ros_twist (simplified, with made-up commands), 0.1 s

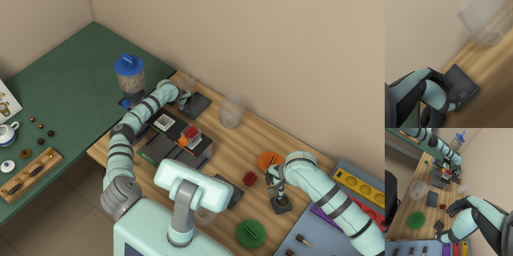R 364 -132 402, -14 -18 -97, 58 78 -23, 46, tips 13 10 104, 18 69 105, 3 69 105. L 691 436 65, 0 0 -100, -100 6 0, 28, tips 13 -19 104, 18 -60 105, 3 -59 105. Base. Camera -240 -276 1478, 48 35 -80, 58 -81 -1

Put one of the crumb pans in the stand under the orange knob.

right_twist: {linear: {x: 0.000, y: 0.000, z: 0.000}, angular: {x: 0.00, y: 0.00, z: 0.00}}
right_gripper: {position: 0.046}
right_thumb: {thumb_x: 0.000, thumb_y: 0.000, thumb_z: 0.000}
right_index: {index_x: 0.000, index_y: 0.000, index_z: 0.000}
right_middle: {middle_x: 0.000, middle_y: 0.000, middle_z: 0.000}
left_twist: {linear: {x: -0.013, y: -0.011, z: -0.108}, angular: {x: -0.02, y: 0.01, z: 0.18}}
left_gripper: {position: 0.028}
left_thumb: {thumb_x: 0.000, thumb_y: 0.000, thumb_z: 0.000}
left_index: {index_x: 0.000, index_y: 0.000, index_z: 0.000}
left_middle: {middle_x: 0.000, middle_y: 0.000, middle_z: 0.000}
cmd_vel: {linear: {x: 0.000, y: 0.000}, angular: {z: 0.00}}
